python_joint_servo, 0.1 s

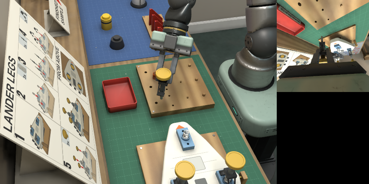R joints 88 33 111 132 -1 26 -45, 424 155 146, 34 62 -71, -88 48 0, 21. Torso joints 373. Camera 641 798 796, -15 -67 -72, -98 21 1
arm.servo_j([1.540, 0.568, 1.930, 2.306, -0.010, 0.445, -0.784])
arm.gripper.move(0.021)
torso.move(0.373)

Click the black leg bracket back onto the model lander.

arm.servo_j([1.380, 0.572, 1.899, 2.210, 0.008, 0.541, -0.823])
arm.gripper.move(0.000)
